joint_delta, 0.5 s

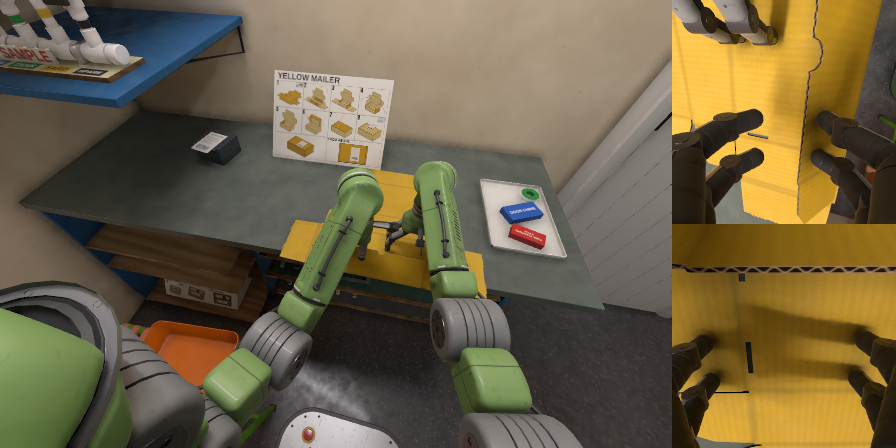R joints -13 24 40 42 50 -134 -29, 607 -79 816, 1 0 -100, -3 100 0, 115, tips 19 -65 147, 18 66 146, -18 65 146, -18 -66 147. L joints -18 -3 54 74 48 -140 71, 549 69 872, 29 1 -96, -96 -3 -29, 42, tips 18 33 146, 18 -25 145, -18 -25 145, -18 32 146. Torso joints 626. Base. Head 14 50. Camera 105 19 1469, 63 15 -77, 24 -97 0

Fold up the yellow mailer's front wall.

R501502486499494511487497t500500500i500498501m500499500r500503501 L513553462453489532472519t500506500i500487501m500487501r500506500 T499 B500500500 E499500
